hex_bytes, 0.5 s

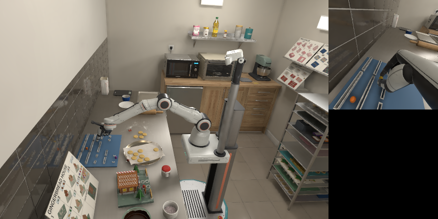R -471 1050 1454, -41 91 -4, -9 0 100, 1, tips 21 49 177, 23 81 179, 9 62 97, -14 57 87, -30 57 78. Base. Camera 1100, 3 46 89, 100 -6 0

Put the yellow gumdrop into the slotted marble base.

4BC44E5EE7F67F9846FFF80380680380680A80780280B7DF7F68187DD7F28097DD800800800
